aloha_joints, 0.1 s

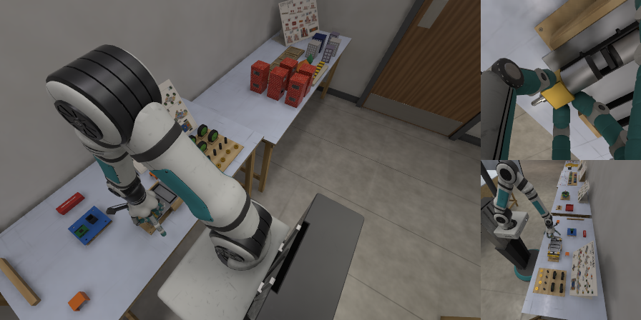R joints -10 26 132 3 22 96, 437 68 956, 1 2 -100, 2 -100 -2, 23, tips 0 -21 145, 94 -31 143, 11 16 145, -10 15 145, -91 -30 144. Torso joints 799. Base. Camera -17 126 1735, 32 -49 -81, -83 -55 0
[-0.167, 0.448, 2.303, 0.044, 0.377, 1.679, 0.15, 0.000, -0.021, 0.145, 0.094, -0.031, 0.143, 0.011, 0.016, 0.145, -0.010, 0.015, 0.145, -0.091, -0.030, 0.144, 0.799, 0.000, 0.000, 0.000]

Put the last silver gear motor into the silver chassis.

[-0.133, 0.480, 2.280, 0.030, 0.365, 1.657, 0.05, 0.000, -0.008, 0.138, 0.091, -0.030, 0.145, 0.007, 0.004, 0.139, -0.008, 0.007, 0.141, -0.090, -0.029, 0.145, 0.799, 0.000, 0.000, 0.000]
